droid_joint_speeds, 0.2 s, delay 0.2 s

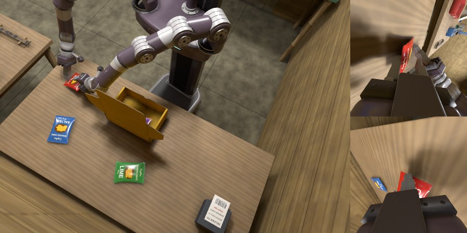R joints 36 66 22 79 -73 -30 112, 511 -388 23, 56 18 -81, -77 -25 -59, 0. L joints -34 88 10 38 -99 -40 152, 504 -283 66, 3 -79 -62, 4 -62 79, 40. Torso joints 780. Base. Camera 778 423 1114, -37 -17 -91, -58 81 8

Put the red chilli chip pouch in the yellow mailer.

[0.00, 0.00, 0.00, 0.00, 0.00, 0.00, 0.00, 1.00, 0.00, -0.02, 0.01, 0.02, 0.01, 0.01, -0.01, 0.68, 0.000, 0.000, 0.000, 0.00]
